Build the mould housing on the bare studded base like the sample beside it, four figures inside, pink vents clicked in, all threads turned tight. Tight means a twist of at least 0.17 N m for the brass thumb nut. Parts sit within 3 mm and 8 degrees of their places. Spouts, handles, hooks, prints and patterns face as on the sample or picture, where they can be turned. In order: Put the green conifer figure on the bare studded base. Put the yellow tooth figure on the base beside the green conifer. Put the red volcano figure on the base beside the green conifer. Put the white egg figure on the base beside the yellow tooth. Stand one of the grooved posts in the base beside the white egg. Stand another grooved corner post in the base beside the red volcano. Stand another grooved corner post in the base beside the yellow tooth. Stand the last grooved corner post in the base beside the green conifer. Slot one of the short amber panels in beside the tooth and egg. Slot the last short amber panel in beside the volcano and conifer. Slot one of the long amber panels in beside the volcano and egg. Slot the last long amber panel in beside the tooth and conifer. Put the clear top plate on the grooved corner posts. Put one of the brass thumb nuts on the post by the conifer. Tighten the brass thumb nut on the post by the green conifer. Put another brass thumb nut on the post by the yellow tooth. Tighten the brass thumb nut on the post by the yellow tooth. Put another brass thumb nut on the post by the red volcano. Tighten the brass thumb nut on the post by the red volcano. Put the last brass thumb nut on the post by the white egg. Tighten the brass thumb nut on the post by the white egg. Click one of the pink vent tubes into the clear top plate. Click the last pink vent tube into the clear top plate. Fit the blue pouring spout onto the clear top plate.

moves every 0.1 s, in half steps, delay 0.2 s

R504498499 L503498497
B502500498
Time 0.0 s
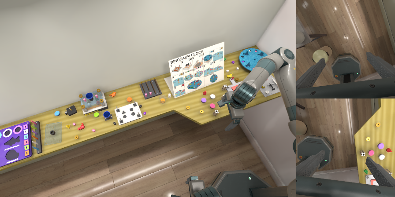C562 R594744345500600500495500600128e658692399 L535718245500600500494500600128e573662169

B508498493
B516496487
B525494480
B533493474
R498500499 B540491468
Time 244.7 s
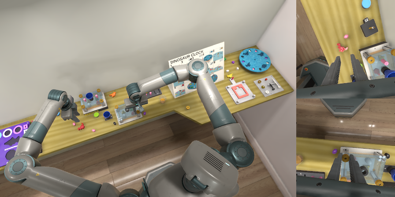C562 R474780370500600500400500492021e556700391 L384768356500600500484500599031e374692272

R502500499500658500500
R502500499500650500500e498494499
R502500499500612500500
hold
hold
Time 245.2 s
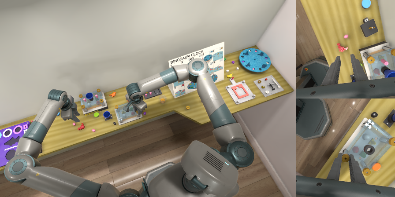C562 R474780370500600500439500579021e556699391 L384768356500600500484500599031e374692271

hold
R502500499500504500500
hold
hold
hold
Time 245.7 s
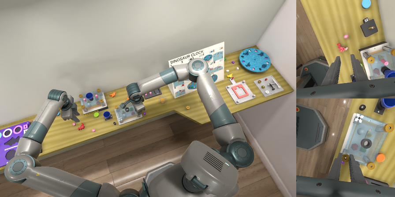C562 R474780370500600500450500587021e556699391 L384768356500600500484500599031e374692271

R502500499500452500510
R502498499500406500500
R504498499500366500500
R504496499500350500500
R504496499500344500500
R504498499500342500500
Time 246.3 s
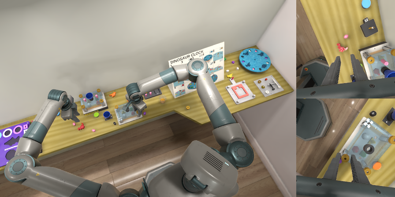C562 R474781371500600500417500556031e556700391 L384768356500600500484500599031e374692271

R502498499500342500500e500502500
R501498498500342500500
R501498498498342501500
R501498498498342501500
R504498499498342501500
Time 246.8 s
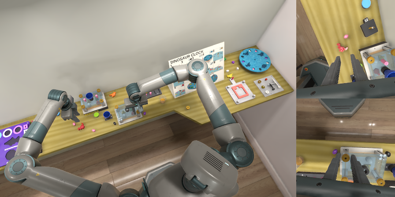C562 R474780371500600500406501466031e556700391 L384768356500600500484500599031e374692271

R504498499500342500500
R504498499500340500500
R502498499500340500500
R502498499498340501500e500502500
R502498499498342501500
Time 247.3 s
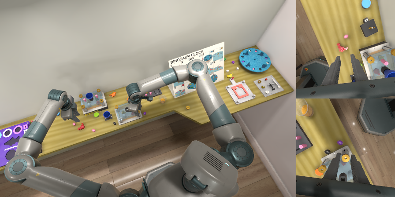C562 R474780370500600500482500402031e556702391 L384768356500600500484500599031e374692271

R504498499498342501500
R504498499500342500500
R504498499500342500500
R502498499500342500500
R501498498498342501500
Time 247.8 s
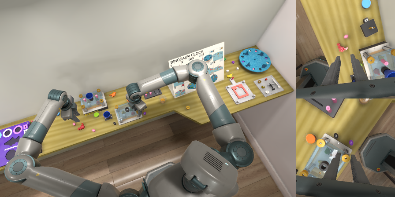C562 R474780370500600500582500443031e556703391 L384768356500600500484500599031e374692271

R501498498498342501500e500504500
R502498499500340500500
R504498499500340500500
R504498499500340500500
R502498499500342500500
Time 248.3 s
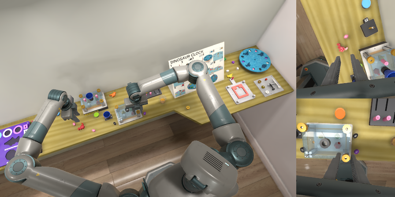C562 R474780370500600500590500543031e556703391 L384768356500600500484500599031e374692271

R502500499500342500500
R502500499500350500500e500502500
R504500499500388500500
R504498499500432500500
hold
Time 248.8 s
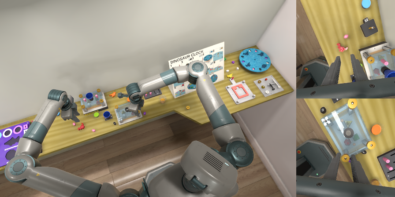C562 R474780371500600500519500598031e556704391 L384768356500600500484500599031e374692271

hold
hold
hold
R501498498500504500469
R501498498500514500500
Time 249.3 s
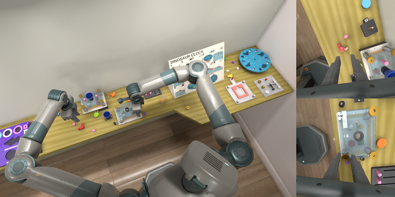C562 R474780370500600500489500599031e556704391 L384768356500600500484500599031e374692271

R501498498500554500500
R502498499500596500500
R502498499500630500500
R502498499500648500500
R502498499500654500500
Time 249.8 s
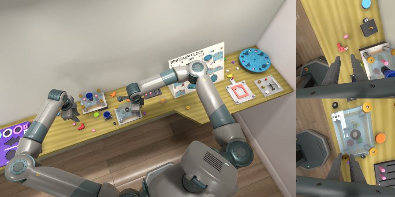C562 R474780370500600500519500598023e556704391 L384768356500600500484500599031e374692271

R502498499502656499500
R502498499502658499500
R502498499502658499500e493494498
R502498499502658499500
R502498499502658499500
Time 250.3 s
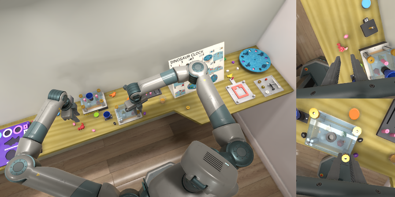C562 R474780370500600500593500536023e557704391 L384768356500600500484500599031e374692271

R502498499502658499500
R502498499502658499500
R502498499500658500500
R502498499500658500500e493494498
R502498499500658500500
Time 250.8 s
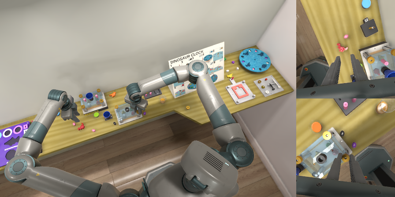C562 R474780370500600500584500446023e556703391 L384768356500600500484500599031e374692271

R502498499500658500500
R504498499500658500500
R504498499500658500500
R504498499500658500500
R504498499500658500500
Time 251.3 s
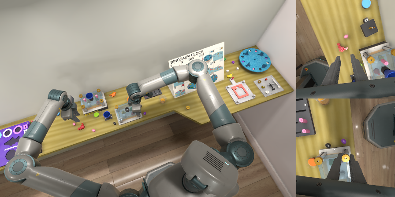C562 R474780370500600500486500401023e556702391 L384768356500600500484500599031e374692271

R504498499500658500500e493496498
R502498499500658500500
R502498499500658500500
R502498499500658500500
R502498499500658500500e498494499
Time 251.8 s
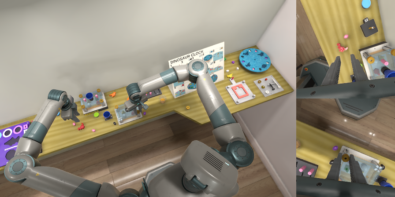C562 R474781370500600500407500462023e556701391 L384768356500600500484500599031e373692271

R502498499500658500500
R502498499500658500500
R502498499500650500500
R502498499500612500500
R502498499500568500500
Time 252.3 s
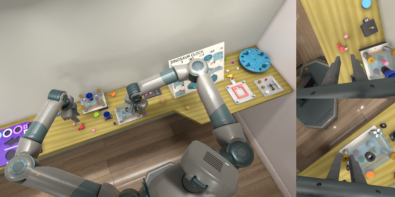C562 R474781370500600500415500552023e556700391 L384768356500600500484500599031e374692271

hold
hold
hold
hold
R502498499500454500510
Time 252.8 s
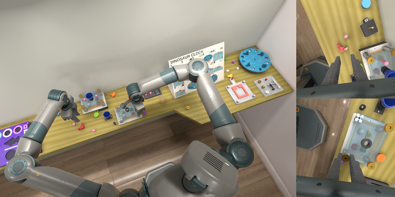C562 R474781370500600500450500587023e556700391 L384768356500600500484500599031e374692271

R502498499500406500509
R503498497500366500500
R503500497500350500500e496506499
R503498497500344500500
R504498499500342500500
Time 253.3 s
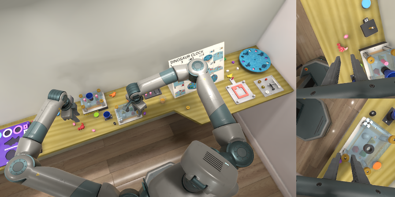C562 R474781371500600500417500556032e556700391 L384768356500600500484500599031e374692271

R502498499500342500500
R502500499500342500500
R502498499498342501500
R504498499498342501500
R504498499498342501500e500504500
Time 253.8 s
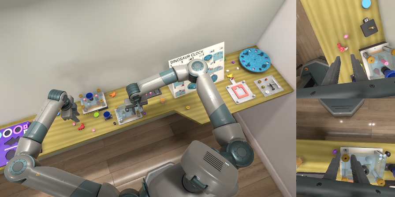C562 R474781371500600500410500457032e556701391 L384768356500600500484500599031e374692271

R504498499500342500500
R501498498500340500500
R501498498500340500500
R501498498500340500500
R504498499498342501500
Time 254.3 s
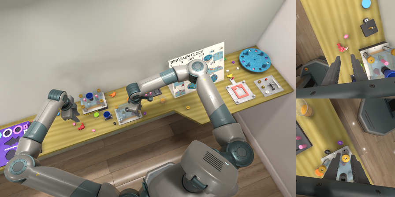C562 R474781370500600500481500402032e556702391 L384768356500600500484500599031e374692271

R504498499498342501500
R504498499498342501500
R502498499500342500500e500502500
R502498499500342500500
R502498499500342500500
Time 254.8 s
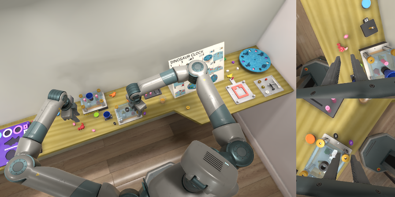C562 R474781370500600500582500443032e556703391 L384768356500600500484500599031e374692271

R502498499500342500500
R502498499500340500500
R504498499500340500500
R504498499500340500500
R504498499500342500500e500500500
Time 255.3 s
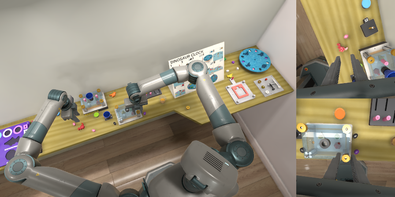C562 R474781370500600500595500533032e556704391 L384768356500600500484500599031e374692271

R502500499500342500500
R502500499500350500500
R501498498500388500500
R501498498500432500500
R503498497500470500500
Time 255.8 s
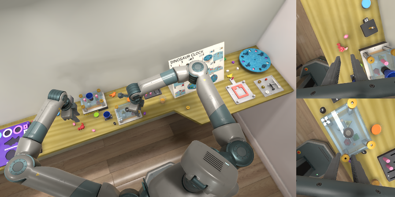C562 R474781371500600500511500599032e556704391 L384768356500600500484500599031e374692271

R504498499
hold
hold
hold
R502498499500504500468
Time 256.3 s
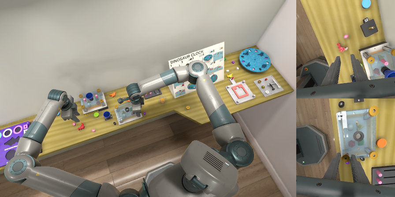C562 R474781370500600500490500600032e556704391 L384768356500600500484500599031e374692271

R502498499500514500500
R502498499500552500500
R502498499500596500500
R503498497500630500500
R504498499500648500500
R504498499500654500500e500496500
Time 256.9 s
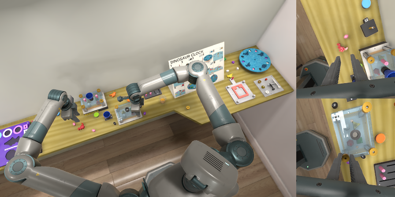C562 R474781370500600500511500599023e556704391 L384768356500600500484500599031e374692271

R504498499500656500500
R504498499500656500500
R503498497500658500500
R501498498502658499500
R501498498502658499500
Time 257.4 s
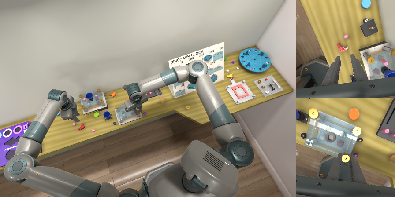C562 R474781371500600500589500545023e557703391 L384768356500600500484500599031e373691271

R501498498502658499500e498496499
R501498498500658500500
R501498498500658500500
R501498498500658500500
R501498498500658500500
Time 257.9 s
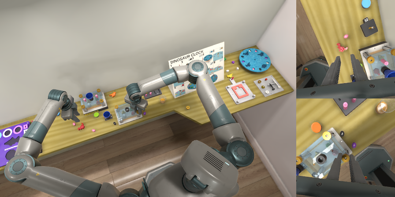C562 R474781371500600500584500446022e556703391 L384768356500600500484500599031e374692271

R502498499500658500500
R502498499500658500500e500494500
R502498499500658500500
R502498499500656500500
R502498499502656499500
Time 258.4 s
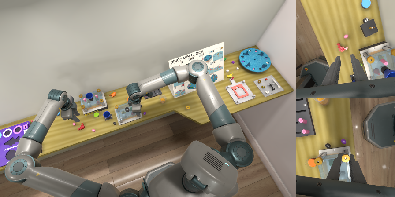C562 R474781370500600500496500400022e556703391 L384768356500600500484500599031e374692271

R502498499502658499500
R502498499502658499500
R502498499502658499500
R502498499502658499500e498492499
R502498499502658499500
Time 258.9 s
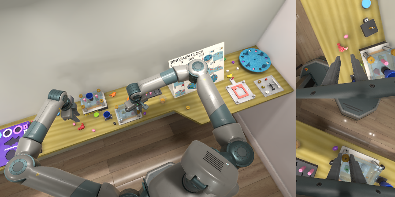C562 R474781370500600500407500462022e556702391 L384768356500600500484500599031e374692271

R502498499502658499500
R502498499500658500500
R502498499500650500500
R502498499500612500500
hold
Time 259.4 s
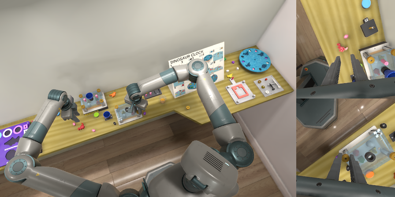C562 R474781370500600500420500561022e556700391 L384768356500600500484500599031e374692271

hold
hold
R502498499500504500500
hold
hold
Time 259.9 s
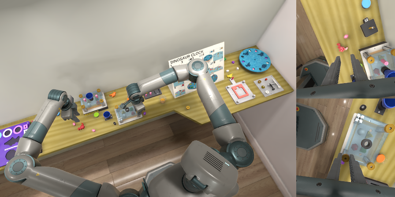C562 R474781370500600500449500586022e556700391 L384768356500600500484500599031e374692271

R502498499500454500510
R502498499500408500509
R504498499500368500500e496506499
R504498499500350500500
R504498499500344500500
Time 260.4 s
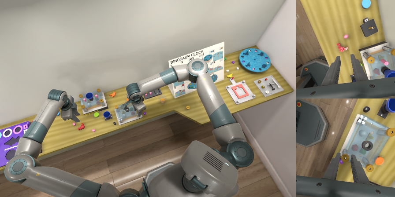C562 R474781371500600500429500571031e556701391 L384768356500600500484500599031e374692271

R503500497500342500500
R503500497500342500500
R501498498500342500500
R502498499500342500500e500502500
R502498499500342500500
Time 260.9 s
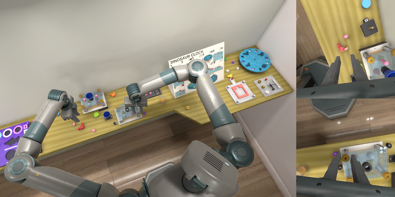C562 R474781370500600500401500487031e556701391 L384768356500600500484500599031e374692271

R504498499498342501500
R504498499498340501500
R504498499498340501500
R504498499500340500500
R502498499500342500500
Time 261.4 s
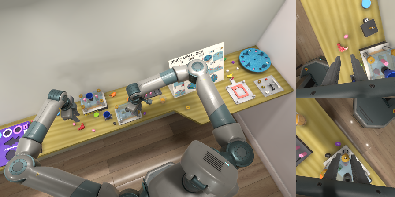C562 R474781370500600500462500408031e556702391 L384768356500600500484500599031e374692271

R502498499500342500500
R502498499500342500500e500502500
R502498499500342500500
R502498499500342500500
R501498498500342500500
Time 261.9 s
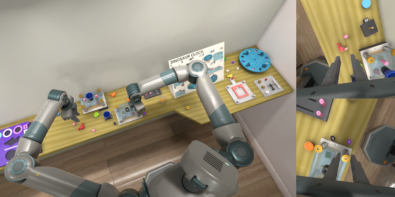C562 R474781371500600500569500427031e556703391 L384768356500600500484500599031e374692271

R501498498498342501500
R503498497498340501500
R504498499500340500500
R504498499500340500500e500500500
R504498499500342500500
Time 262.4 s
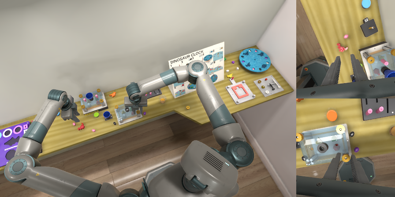C562 R474781370500600500599500513031e556704391 L384768356500600500484500599031e374692271

R502498499500342500500
R502498499500342500500
R502498499500350500500
R502498499500388500500
R504498499500432500500
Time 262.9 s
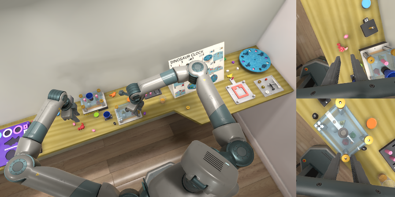C562 R474781370500600500539500592031e556704391 L384768356500600500484500599031e374692271

hold
hold
hold
hold
R502498499500504500468
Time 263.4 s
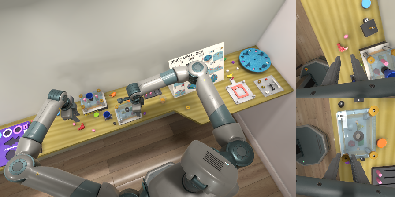C562 R474781370500600500490500599031e556704391 L384768356500600500484500599031e374692271

R502498499500514500500
R502498499500554500500
R502498499500596500500
R502498499500630500500e498496499
R502498499500648500500
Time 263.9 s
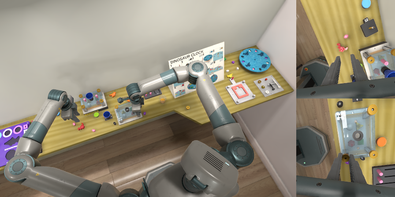C562 R474781370500600500503500600022e556704391 L384768356500600500484500599031e374692271

R502498499502654499500
R502498499502656499500
R502498499502658499500
R502498499502658501500
R502498499502658501500
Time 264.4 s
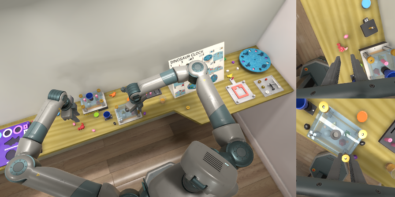C562 R474781370500600500584500555022e556704391 L384768356500600500484500599031e374692271

R502498499502658499500
R501498498500658500500
R501498498500658500500
R501498498500658500500e500496500
R501498498500658500500
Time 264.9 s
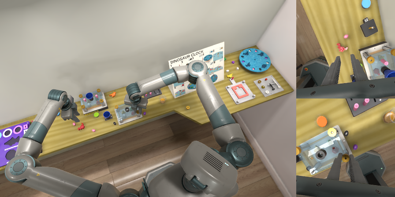C562 R474781371500600500589500455021e556704391 L384768356500600500484500599031e374692271

R502498499500658500500
R502498499500658500500
R502498499502658499500
R502498499502658499500
R502498499502658499500
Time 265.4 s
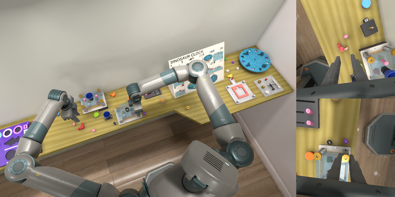C562 R474781370500600500506500400021e556703391 L384768356500600500484500599031e374692271

R502498499502658501500e498492499
R502498499502658501500
R502498499502658501500
R502498499502658499500
R502498499502658499500
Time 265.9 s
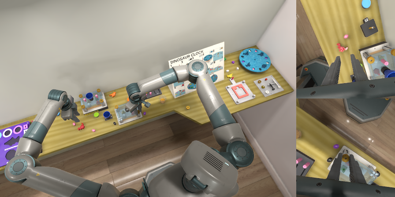C562 R474781370500600500423500436021e556702391 L384768356500600500484500599031e374692271

R502498499502658499500
R502498499502658499500
R502498499502658499500
R502498499500650500500e493492498
R502498499500612500500
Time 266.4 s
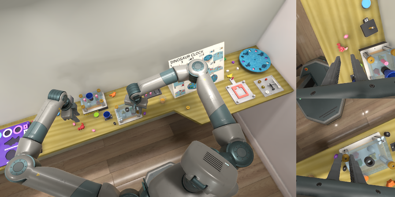C562 R474781370500600500410500543021e556701391 L384768356500600500484500599031e374692271

hold
R502498499500530500500
hold
hold
hold
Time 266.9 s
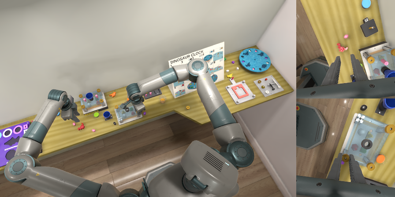C562 R474781370500600500448500586021e556700391 L384768356500600500484500599031e374692271

hold
R502498499500454500510
R502498499500408500500
R504500499500368500500
R504500499500350500500
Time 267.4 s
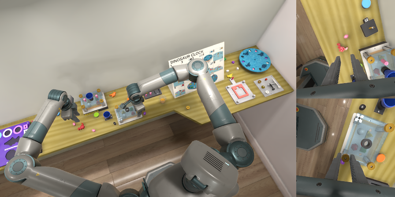C562 R474781371500600500442500582031e556700391 L384768356500600500484500599031e374692271

R504500499500344500500
R503498497500342500500
R503498497500342500500
R503498497500342500500
R502498499500342500500e500502500
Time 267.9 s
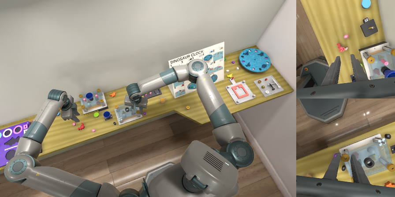C562 R474781371500600500400500498031e556702391 L384768356500600500484500599031e374692271

R502498499500342500500
R502498499500340500500
R502498499500340500500
R504498499500340500500
R504498499500342500500
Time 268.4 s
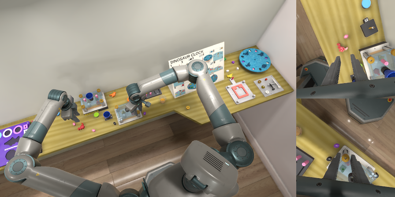C562 R474781370500600500452500412031e556702391 L384768356500600500484500599031e374692271

R504498499500342500500
R502498499498342501500
R502498499498342501500
R502498499500342500500e500502500
R501498498500342500500
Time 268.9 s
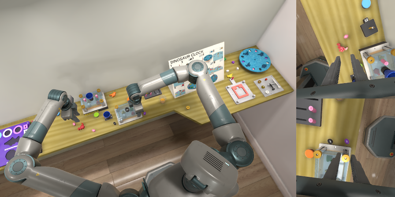C562 R474781370500600500552500415031e556704391 L384768356500600500484500599031e374692271

R501498498500340500500
R501498498500340500500
R504498499500340500500
R504498499500342500500
R504498499500342500500
